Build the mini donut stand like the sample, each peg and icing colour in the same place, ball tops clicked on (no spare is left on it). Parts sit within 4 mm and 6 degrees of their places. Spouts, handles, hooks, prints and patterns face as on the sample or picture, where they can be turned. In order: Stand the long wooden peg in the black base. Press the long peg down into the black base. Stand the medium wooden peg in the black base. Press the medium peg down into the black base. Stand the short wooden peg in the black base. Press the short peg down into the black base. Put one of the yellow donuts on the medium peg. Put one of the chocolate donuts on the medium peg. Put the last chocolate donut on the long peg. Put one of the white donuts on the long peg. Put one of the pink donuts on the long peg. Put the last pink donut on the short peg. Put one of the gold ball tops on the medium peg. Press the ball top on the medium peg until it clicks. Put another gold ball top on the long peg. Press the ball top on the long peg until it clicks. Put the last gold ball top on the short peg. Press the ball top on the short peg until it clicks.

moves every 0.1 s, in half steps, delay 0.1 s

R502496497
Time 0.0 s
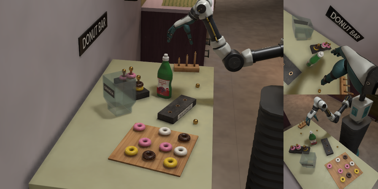C527 R552660719500600500404500529096t515488623i521606624m504606625r487607622l472604602e616674692

R502490497
R502476497e502480501
R502460497e504462501
R502444497e504448501
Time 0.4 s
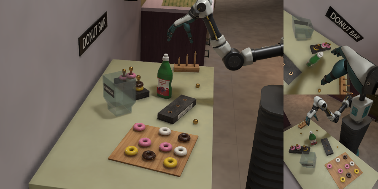C527 R552656719500600500404500529096t515488623i521606624m504606625r487607622l472604602e616670692

R502444497e503448502
R502450497e503452502
R500454497e503456502
R500462497e503462500
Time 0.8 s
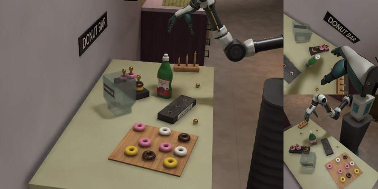C527 R552645719500600500404500529096t515488623i521606624m504606625r487607622l472604602e617659692

R501472498e506470499
hold
hold
hold
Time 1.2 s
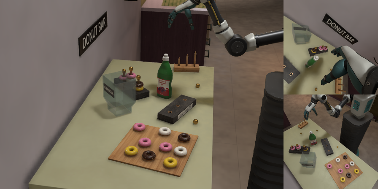C527 R552642719501600500404501529096t515488623i521606624m504606625r487607622l472604602e617655692

R501494496
hold
B500500501
B497499509
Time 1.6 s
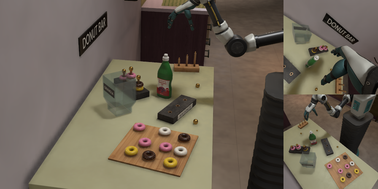C527 R552642719500600500404500529096t515488623i521606624m504606625r487607622l472604602e617655692

B491496522
B486493536
B481491548
B478490558
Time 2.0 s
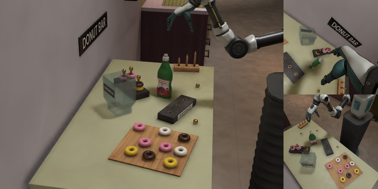C527 R551642706500600500402500519096t515488623i521606624m504606625r487607622l472604602e619655685

B474488567
B473487571
B473486573
B474487570
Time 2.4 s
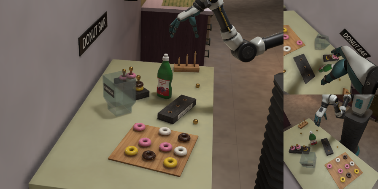C527 R555642678500600500400500498096t515488623i521606624m504606625r487607622l472604602e625655673

B476488564
B478489557
B483492546
B487494534
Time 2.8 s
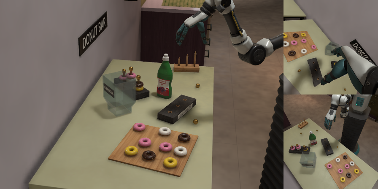C527 R562642658500600500402500480096t515488623i521606624m504606625r487607622l472604602e632655664

B492497520
hold
hold
hold
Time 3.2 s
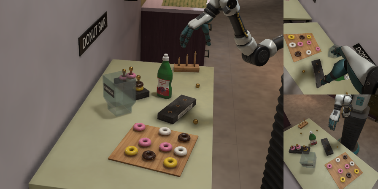C527 R563642653500600500403500477096t515488623i521606624m504606625r487607622l472604602e633655662

hold
hold
hold
hold
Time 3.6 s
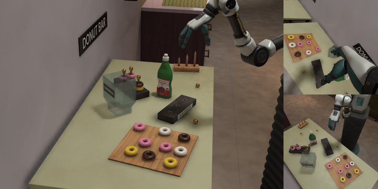C527 R563642653500600500403500477096t515488623i521606624m504606625r487607622l472604602e633655662

hold
hold
hold
Ri501500500r500495501
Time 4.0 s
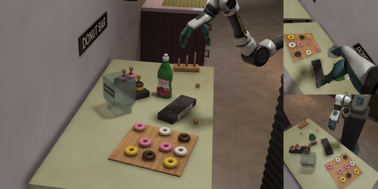C527 R563642653500600500403500477096t515488623i521606624m504606625r487607622l472604602e633655662

Rm501500500r500472499l501485506
Ri502500500m502500500r501440477l505454502
Rr502441452l507437477
Rr505466447l506453454
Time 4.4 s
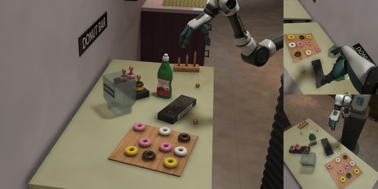C527 R563642653500600500403500477096t515488623i523605624m506606625r488548600l474557603e633655662

Rr503492468l504481457
Rr500500492l500499479
Rr500500498l501500496
R503496500r499501498l501501498
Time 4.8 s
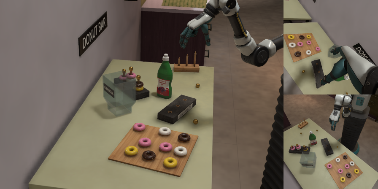C527 R563642653500600500403500477096t515488623i523606624m506606625r490540569l478538562e633655662

R499498504500502500500
R491502516501506498500l500500499
R480508530501512498500l500500499
R470512547501518498500
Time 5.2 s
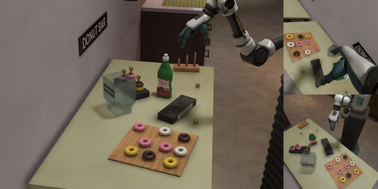C527 R561643657501600500402501481096t515488623i523606624m506606625r490540567l479539560e632655665

R462518564504524498500
R457522582504528498500
R452524599504532498500
R450526618502538497500
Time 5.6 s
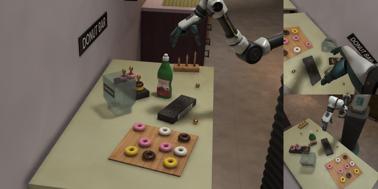C527 R551648674504600502400504501096t515488623i523606624m506606625r490540566l479539560e628656675

R452528636504542498500
R456530654504546498500
R464530667504548501500
R474528680504550501500
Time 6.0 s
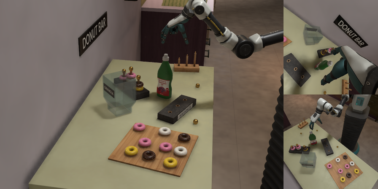C527 R542655707507600502406505534096t515488623i523606624m506606625r490540566l479539560e623655693

R485528693504552501500
R500524702503552502500
R515520705504552505500
R531518704504552505500
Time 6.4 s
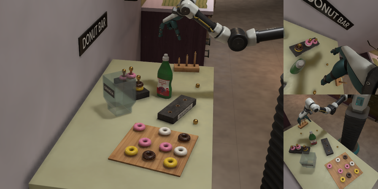C527 R541661749507600502425504566096t515488623i523606624m506606625r490540566l479539560e623653715

R544514696504550505500
R557510689505550506500
R566508676505546506500
R574506662504542505500
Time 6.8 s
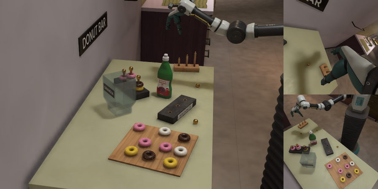C527 R552665790504600502453500588096t515488623i523606624m506606625r490540566l479539560e628649734

R578504647504540505500
R575502627504534505500
R570500604504528505500
R563498584504524505500
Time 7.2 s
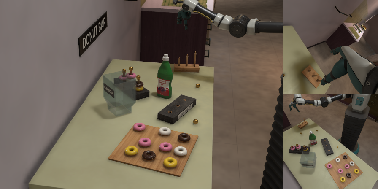C527 R567666818501600503477497597096t515488623i523606624m506606625r490540566l479539560e634645746

R554498562503520502500
R537496540502514501500
R523496519
R512496504502502501500
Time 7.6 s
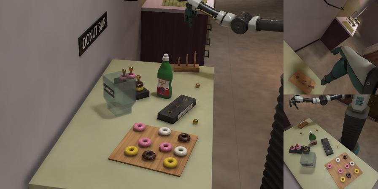C527 R575666828500600504488496599096t515488623i523606624m506606625r490540566l479539560e637643751

hold
hold
hold
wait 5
R511510488t500505501i500492501m500494500
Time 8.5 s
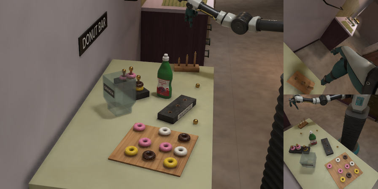C527 R575667828500600504488496599096t515488623i523606624m506606625r490540566l479539560e637644751

R518524479t500512501i500485501m500488500
R524540471t500512501i501486501m500488500
R527548463t500513500i501489500m500488500
R530556455t500512500i500489500m500488500
